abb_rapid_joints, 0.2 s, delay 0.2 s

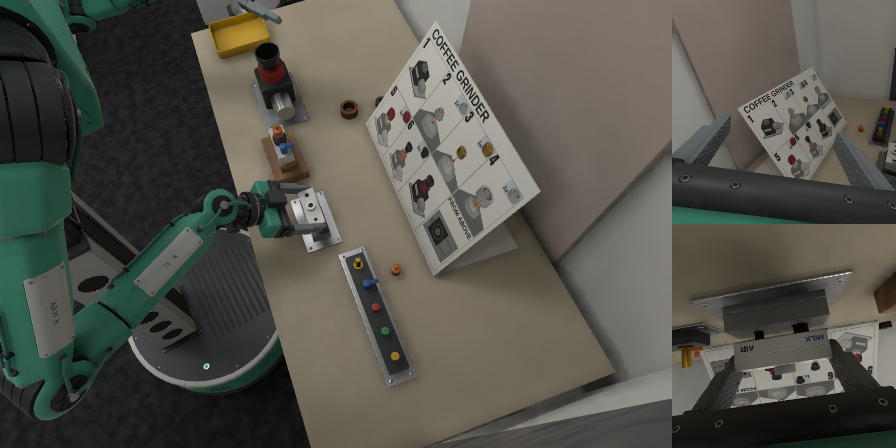R joints -33 19 -23 118 -49 -43 66, 372 -230 65, 83 -15 -53, 18 98 0, 87. L joints 5 28 -20 117 -93 41 -74, 525 72 326, 44 -90 -7, -85 -39 -36, 110. Torso joints 906. Base. Camera 231 -695 944, 17 41 -90, 87 -50 -6
T_ROB_R: MoveAbsJ [-32.7,18.8,-22.7,117.9,-49.3,-42.8,66.2], vmax, fine, tool0;
T_ROB_R: g_MoveTo 87.5;
T_ROB_L: MoveAbsJ [5.4,27.7,-19.8,117.1,-92.8,40.6,-73.6], vmax, fine, tool0;
T_ROB_L: g_MoveTo 110.0;
Set_torso [905.9];
Set_base [0.0,0.0,0.0];

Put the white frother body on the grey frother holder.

T_ROB_R: MoveAbsJ [-32.6,18.3,-22.5,116.2,-50.2,-41.6,67.2], vmax, fine, tool0;
T_ROB_R: g_MoveTo 77.8;
T_ROB_L: MoveAbsJ [5.4,27.7,-19.8,117.2,-92.8,40.6,-73.6], vmax, fine, tool0;
Set_base [-0.1,0.0,0.0];
